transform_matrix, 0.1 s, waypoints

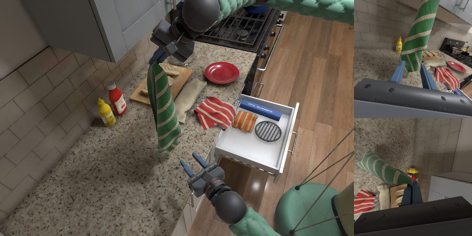R 939 -39 958, 67 -11 -74, 74 0 67, 2. L 841 127 670, 60 -79 -14, -79 -61 0, 40. Base. Camera 796 518 1366, 11 -64 -76, -99 -7 -8
right matrix: 0.073 0.741 0.667 0.939 0.994 0.000 -0.109 -0.039 -0.080 0.671 -0.737 0.958; gripper: 0.002
left matrix: 0.085 -0.795 0.601 0.841 -0.109 -0.607 -0.787 0.127 0.990 0.001 -0.138 0.670; gripper: 0.040
base: 0.000 0.000 0.000

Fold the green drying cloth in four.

right matrix: -0.103 0.721 0.685 0.942 0.971 0.223 -0.088 -0.039 -0.216 0.656 -0.723 0.960; gripper: 0.000
left matrix: 0.083 -0.795 0.601 0.840 -0.113 -0.607 -0.787 0.128 0.990 -0.003 -0.140 0.670
base: 0.000 0.000 0.001
